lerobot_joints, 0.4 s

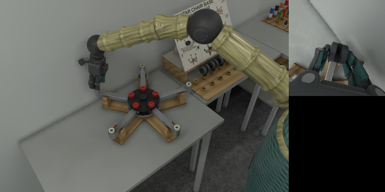R joints 127 -10 7 62 2 -54 -7, 977 -22 147, 16 6 -98, 31 -95 -1, 50. Torso joints 532. Camera 192 629 1033, 43 -56 -71, -82 -57 -4
{"j1.pos": 127.0, "j2.pos": -9.9, "j3.pos": 7.0, "j4.pos": 62.1, "j5.pos": 2.1, "j6.pos": -54.4, "j7.pos": -6.8, "grip.pos": 45, "t1.pos": 531.8}

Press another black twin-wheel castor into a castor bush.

{"j1.pos": 128.4, "j2.pos": -9.7, "j3.pos": 7.1, "j4.pos": 61.7, "j5.pos": 2.2, "j6.pos": -56.2, "j7.pos": -6.8, "grip.pos": 45, "t1.pos": 531.8}
